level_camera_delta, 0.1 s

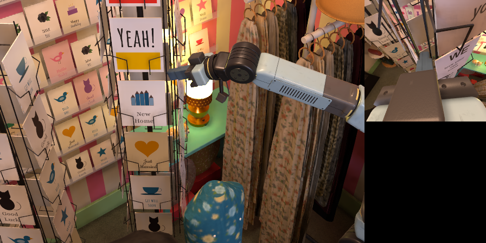R -40 820 1124, -82 43 38, 42 0 91, 0. Camera 2389, -1 66 75, 100 2 0

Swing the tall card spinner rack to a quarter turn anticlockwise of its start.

R497500505500498500500
